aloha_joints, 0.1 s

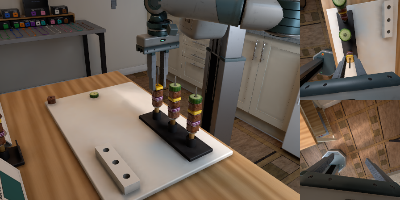R joints -19 128 24 123 -58 72 -130, 449 -368 294, 0 0 -100, -14 -99 0, 128. L joints 91 91 -87 123 -87 94 -38, 397 522 155, -1 0 -100, 94 35 -1, 30. Torso joints 723. Base. Camera 591 1272 496, -20 -87 -46, -98 21 1
[1.594, 1.594, -1.514, 2.139, -1.522, 1.642, -0.664, 0.24, -0.327, 2.239, 0.424, 2.142, -1.015, 1.259, -2.271, 1.00, 0.723, 0.000, 0.000, 0.000]

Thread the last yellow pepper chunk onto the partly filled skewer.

[1.595, 1.598, -1.512, 2.149, -1.530, 1.640, -0.658, 0.38, -0.327, 2.239, 0.424, 2.142, -1.015, 1.259, -2.271, 1.00, 0.723, 0.000, 0.000, 0.000]
